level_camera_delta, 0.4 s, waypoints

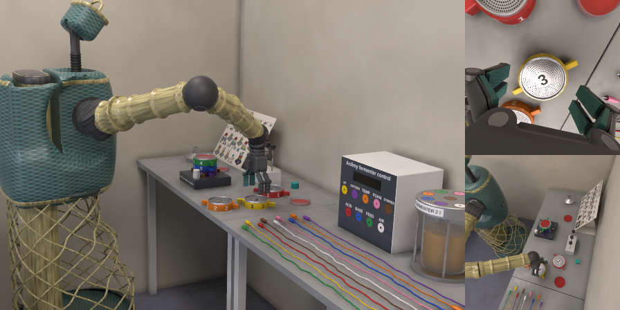R 108 713 2400, 1 100 1, 46 0 -89, 112. Base. Camera 780, 0 23 97, 100 -2 0

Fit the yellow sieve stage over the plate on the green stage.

R500553500 B500500500
